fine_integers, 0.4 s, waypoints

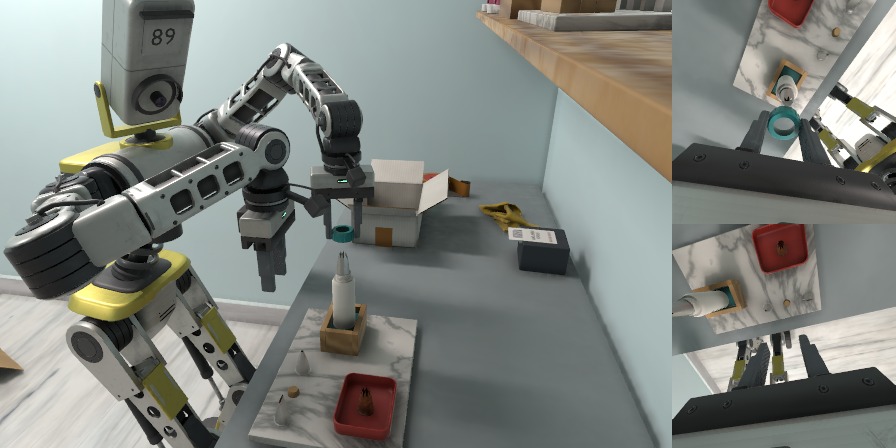R 408 -210 242, 0 1 -100, 8 -100 -1, 42. L 467 -29 245, 0 0 -100, -94 -34 0, 41. Base. Camera 713 -821 632, -28 87 -41, 95 30 -2
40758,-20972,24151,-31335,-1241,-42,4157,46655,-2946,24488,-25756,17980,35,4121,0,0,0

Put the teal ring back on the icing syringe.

39086,-25228,24202,-31374,-1236,17,4157,47127,-4686,23201,-25767,17989,-42,111,-15,2,1
